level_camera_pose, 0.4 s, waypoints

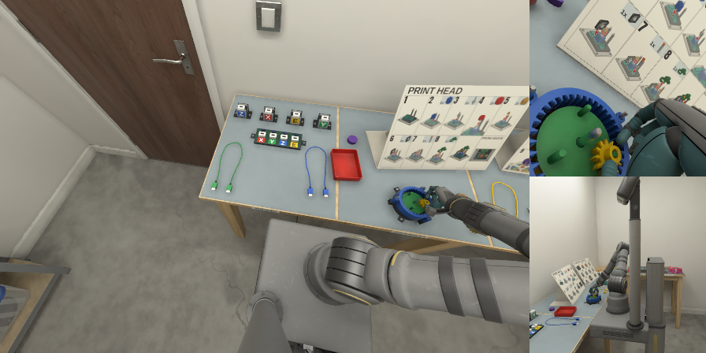R 544 642 238, 3 100 3, 37 -4 93, 13, tips 14 21 90, 14 57 92, 5 37 58. Base. Camera 686, 0 89 47, 100 0 0
R636661310503600503537496593013t500500500i500500500m500500500 B500500500

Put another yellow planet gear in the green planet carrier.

R645653305503600503552496585015t500498500i500502500m500500504
